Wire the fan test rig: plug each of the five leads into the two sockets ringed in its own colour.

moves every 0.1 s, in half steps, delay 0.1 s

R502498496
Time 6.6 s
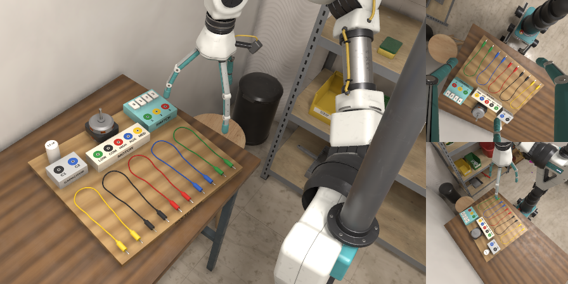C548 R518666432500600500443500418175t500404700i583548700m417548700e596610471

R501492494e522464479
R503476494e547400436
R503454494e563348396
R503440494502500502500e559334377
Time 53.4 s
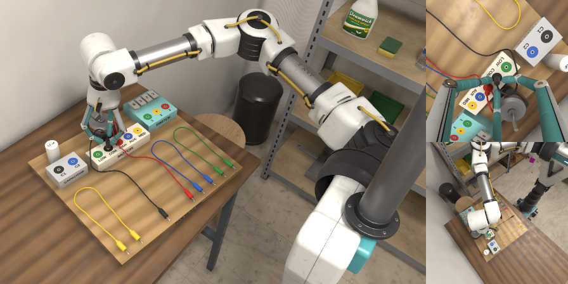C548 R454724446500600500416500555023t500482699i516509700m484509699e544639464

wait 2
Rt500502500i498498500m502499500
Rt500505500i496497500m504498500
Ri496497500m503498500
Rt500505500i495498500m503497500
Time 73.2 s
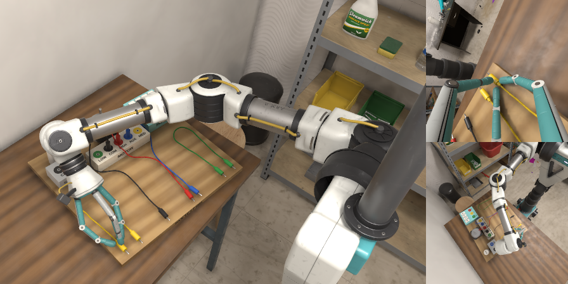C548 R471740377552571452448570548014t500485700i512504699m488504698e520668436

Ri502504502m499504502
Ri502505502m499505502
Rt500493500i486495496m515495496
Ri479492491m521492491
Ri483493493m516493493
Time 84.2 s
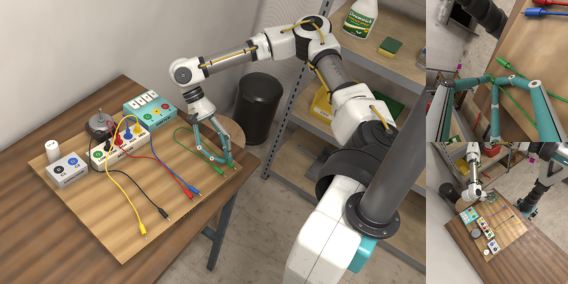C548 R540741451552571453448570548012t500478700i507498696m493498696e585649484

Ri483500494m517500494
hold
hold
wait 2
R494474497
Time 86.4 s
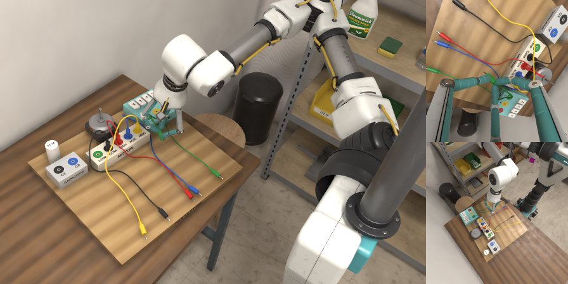C548 R484707444477595523431467565011t500477700i507499696m493499696e575623477

R399496475539500544500
R399504475539500546500
R399516475537498544500
R401536477528498531500e409546462
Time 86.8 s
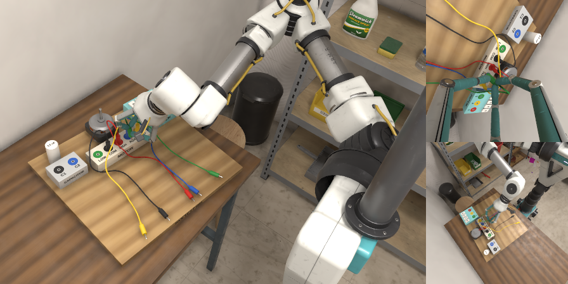C548 R465705442455577544444437553011t500477700i507499696m493499696e558627471

R405552480e419546461
R430562486e440546470
R461562490502500504500e464544484
R485542496e485530496
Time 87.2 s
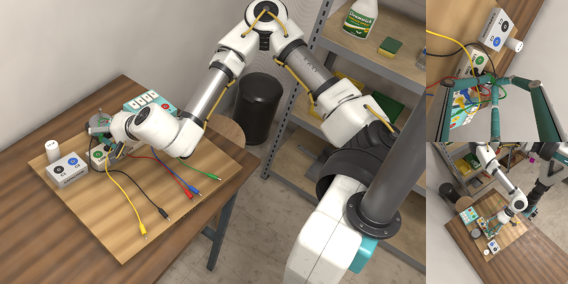C548 R449714440447568551450427547011t500477700i507499696m493499696e546635465

Re498516502
R500502498
R502500498500498500500
R500498498
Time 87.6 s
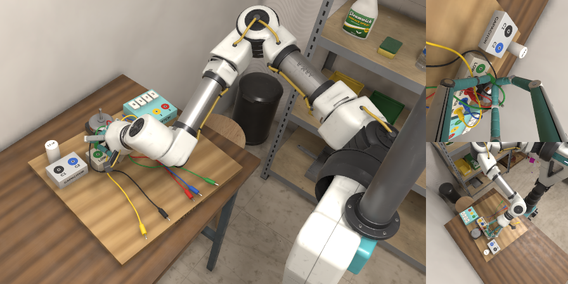C548 R448718439446567551451426546011t500477700i507499696m493499696e545637465

hold
hold
R502506496497500494500
R501514494497500490500
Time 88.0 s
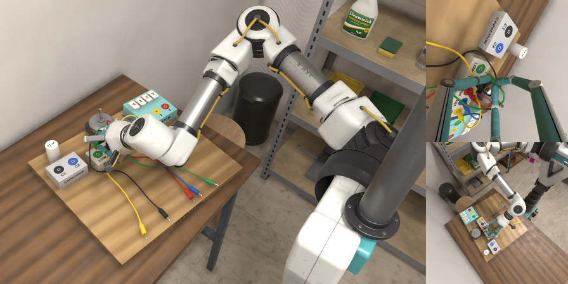C548 R448719439447568550450427546011t500477700i507499696m493499696e545637465

R501516494497500490500
R501512494
R502512496
R503514494
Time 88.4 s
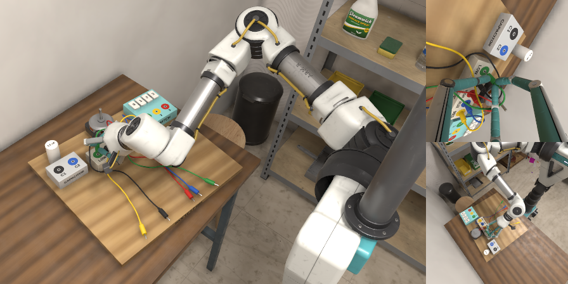C548 R448722439450571549447430548011t500477700i507499696m493499696e544638465

R503518494
R503520494
R505524493e496512498
R506528495
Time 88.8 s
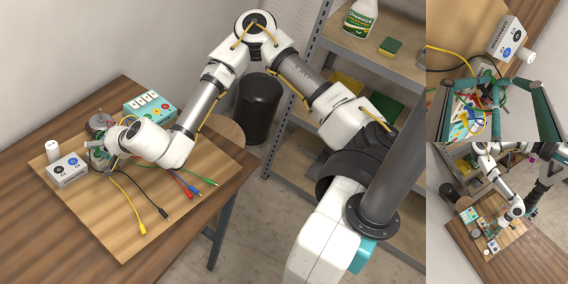C548 R449724438449571549447429547012t500477700i507502697m493502697e544640464

R506526495
R506530495
R506532495
R506534497i483490493m517490493
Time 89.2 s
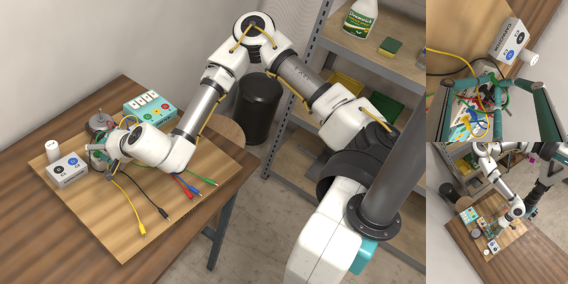C548 R449726437449570549448429547016t500477700i507507697m493508697e543641464

R504530498i483491493m517491493
hold
R502514500
R498500504
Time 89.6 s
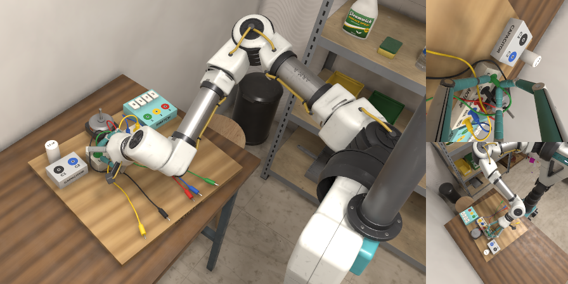C548 R449728437448570550448428547018t500478700i506510697m492510697e543642464

R496492504
R498488504e504486502
R500490500
Ri483495494m517495494
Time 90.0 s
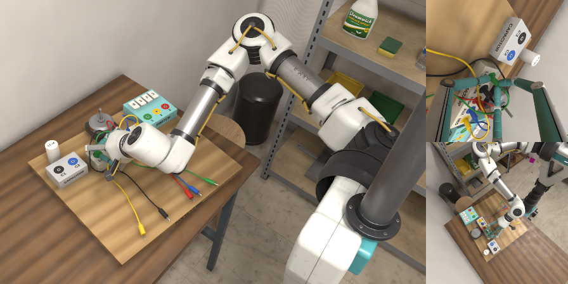C548 R449726438449571549447429547013t500478700i507504697m493504697e543640464

R502496498i483497494m516497494
hold
hold
R502494496t500503500i512508503m489507503
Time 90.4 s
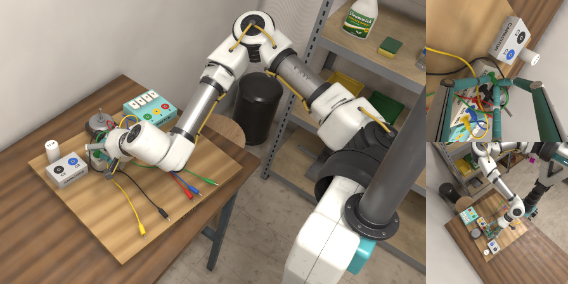C548 R449726438450571549447430548012t500478700i507503697m493503697e544640464

R504492496i514509504m487509504
R505486493i514509503m486509504
R507478493t500501500i503501501m497502501
R517460490498500496500i497498499m502498499
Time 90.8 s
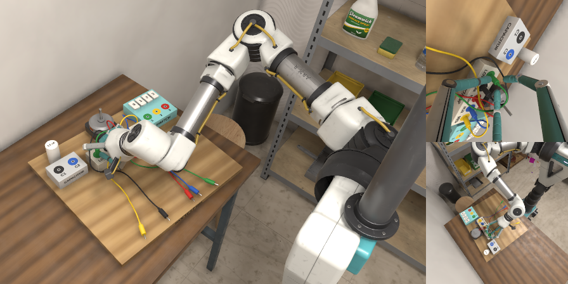C548 R449725438450571549447430548032t500481700i520512700m480512701e544639465

R533442488495498491500m504497499
R553434488485496476500
R572438492476494462500e561430525
R584448493468492451500
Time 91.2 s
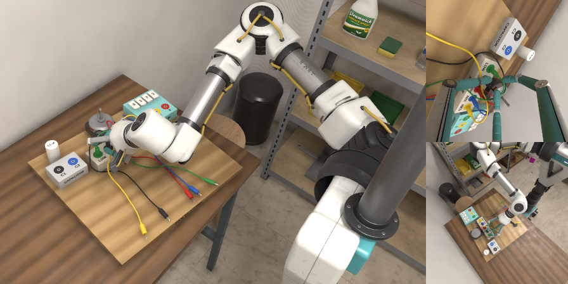C548 R456716436455578544441437550026t500481700i517510700m483509700e551630467

R592460494466490449500
R594472493466490447500
R596482495466490447500
R596492495466490447500
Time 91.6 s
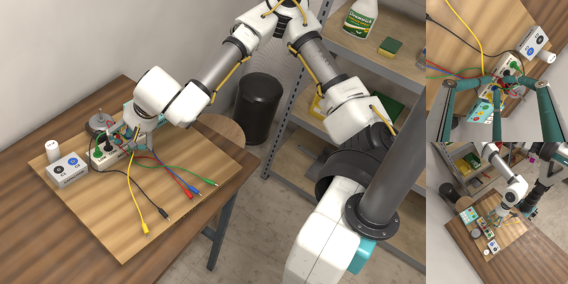C548 R474711434479595525423469556025t500481700i517510700m484509700e561623471

R596498495466490447500
R594506497466490447500e519508512
R594514497466490445500
R592522498466490445500
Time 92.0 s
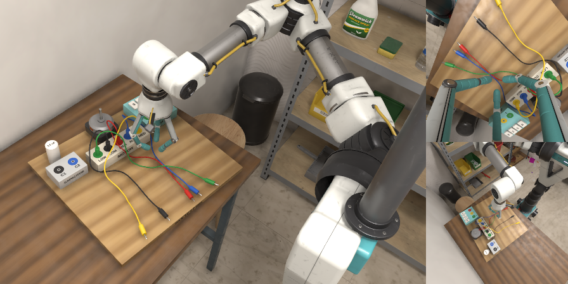C548 R495712433513599501415511552025t500481700i517510700m484509700e566624474

R592532498466490447500
R589542500466490447500
R585550501468490447500
R576564499468490447500
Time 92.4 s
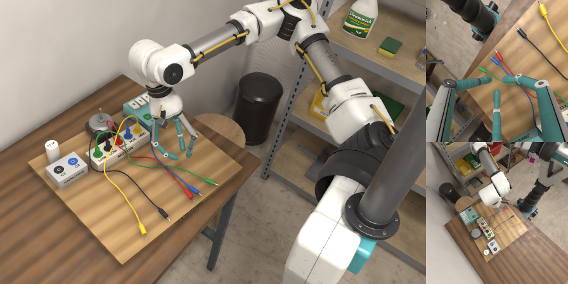C548 R511717432540590485420543543025t500481700i517510700m484509700e565633476

R566574499468490451500
R548582499476492464500e471572495
R532578498488496479500e477558495
R518552496497498490500e490534497
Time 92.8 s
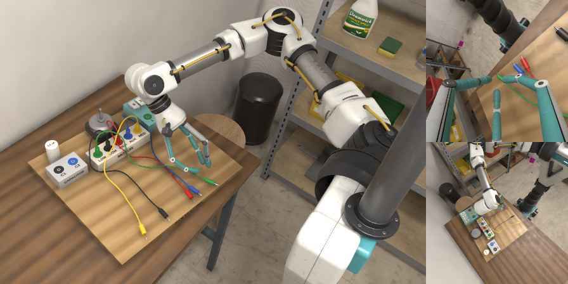C548 R524731431564572472434570528025t500481700i517510700m484509700e559645475

Re496516498
hold
hold
hold
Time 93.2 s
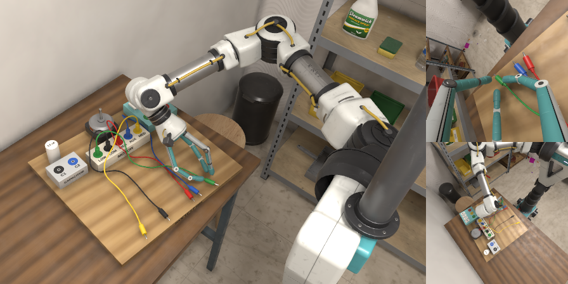C548 R525734431565571473435571528025t500481700i517510700m484509700e559647475

R500516496t500503500i498498500m503499500
R502530496500498502500t500505498i495497498m506497498
R502538496t500515495i482489493m519489493
R502532496t500501500i498499500m502499500
